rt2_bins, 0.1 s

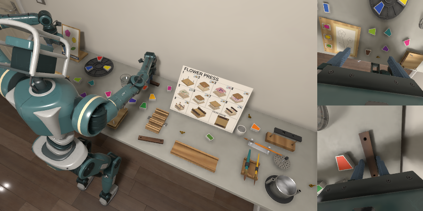R 646 -191 27, 0 0 -100, 100 0 0, 35. L 372 284 289, 0 0 -100, 0 -100 0, 110. Base. Camera -293 -651 1046, 58 23 -78, 42 -91 4

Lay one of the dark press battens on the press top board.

0 128 128 126 128 128 128 173 128 128 128 128 128 128 0 128 128 128
